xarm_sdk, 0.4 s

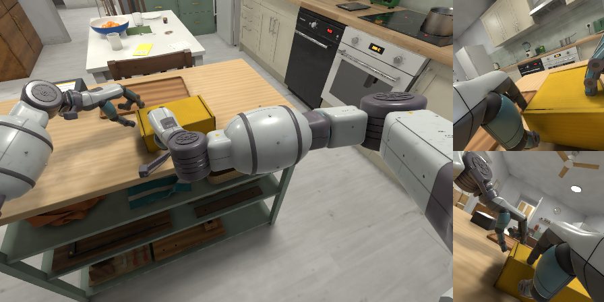R 751 -50 70, 59 10 -80, 81 -1 59, 20, tips 22 31 153, 22 88 155, 9 54 93. L 901 4 60, 4 -47 -88, -51 75 -43, 25, tips 22 -26 153, 22 -89 155, 8 -54 93. Base. Camera 216 -33 516, 63 -28 -72, -41 -91 0
right.set_servo_cartesian([751.2, -49.7, 70.1, 143.7, -4.9, 92.9])
right.set_gripper_position(142)
right.move_thumb(21.7, 30.8, 153.2)
right.move_index(22.1, 87.7, 155.0)
right.move_middle(8.6, 54.4, 92.7)
left.set_servo_cartesian([900.8, 3.9, 60.4, -154.2, -12.3, -151.6])
left.set_gripper_position(178)
left.move_thumb(21.6, -26.5, 153.4)
left.move_index(22.1, -89.4, 154.6)
left.move_middle(8.5, -54.2, 93.0)
base.move(0.0, 0.0, 0.0)

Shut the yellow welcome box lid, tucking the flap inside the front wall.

right.set_servo_cartesian([749.0, -52.3, 88.7, 145.2, -5.5, 93.3])
right.set_gripper_position(109)
right.move_thumb(21.7, 35.9, 153.2)
right.move_index(22.1, 87.8, 154.0)
right.move_middle(8.5, 54.4, 92.5)
left.set_servo_cartesian([913.0, 27.0, 72.2, -153.5, -12.4, -150.2])
left.set_gripper_position(99)
left.move_thumb(21.7, -36.0, 152.4)
left.move_index(23.2, -81.4, 153.6)
left.move_middle(8.5, -54.2, 89.0)
base.move(0.1, 0.0, 0.0)
